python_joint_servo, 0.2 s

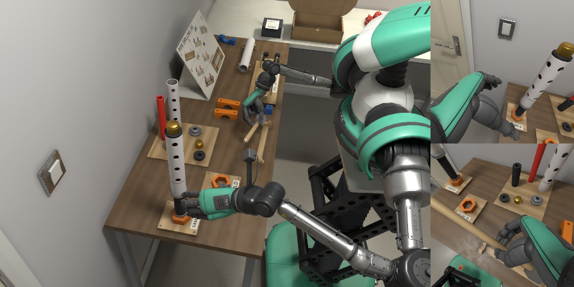R joints -11 37 12 127 62 -87 32, 344 -227 157, -31 53 -79, 94 3 -35, 10, tips 15 34 124, 24 59 125, 6 59 125, -10 42 56, -22 42 51. L joints 5 77 5 119 78 -47 65, 498 276 343, 23 -68 -70, -94 -34 1, 96, tips 15 12 123, 21 -106 124, 4 -106 125, -13 -107 122, -28 -104 102. Torso joints 342. Base. Camera 444 871 1114, 4 -71 -70, -100 -7 1
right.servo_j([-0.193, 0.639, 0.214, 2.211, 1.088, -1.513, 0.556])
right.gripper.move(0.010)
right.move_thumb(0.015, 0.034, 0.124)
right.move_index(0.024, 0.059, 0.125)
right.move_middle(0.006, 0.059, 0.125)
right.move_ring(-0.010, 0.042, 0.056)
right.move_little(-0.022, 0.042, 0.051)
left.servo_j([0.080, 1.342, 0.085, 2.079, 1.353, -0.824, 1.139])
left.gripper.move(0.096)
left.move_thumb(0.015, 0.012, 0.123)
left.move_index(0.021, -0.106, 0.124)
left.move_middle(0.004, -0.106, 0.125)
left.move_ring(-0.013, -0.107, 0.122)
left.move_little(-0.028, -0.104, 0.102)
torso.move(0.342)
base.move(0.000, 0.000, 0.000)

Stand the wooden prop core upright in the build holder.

right.servo_j([-0.100, 0.523, 0.147, 2.152, 1.161, -1.425, 0.575])
right.gripper.move(0.000)
right.move_thumb(0.017, 0.053, 0.117)
right.move_index(0.022, 0.049, 0.122)
right.move_middle(0.005, 0.048, 0.120)
right.move_ring(-0.010, 0.042, 0.057)
right.move_little(-0.021, 0.042, 0.051)
left.servo_j([0.078, 1.342, 0.086, 2.079, 1.353, -0.824, 1.138])
